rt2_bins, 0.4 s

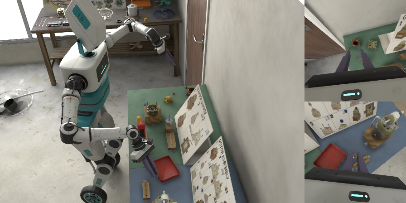R 539 -505 121, 44 -23 -87, -45 -89 1, 15. L 526 316 278, 52 9 -85, 16 -99 0, 40. Base. Camera 777 -1526 1456, -17 76 -63, 98 18 -4

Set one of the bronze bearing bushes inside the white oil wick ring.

0 150 201 144 127 128 156 235 128 128 128 128 128 128 175 128 128 128
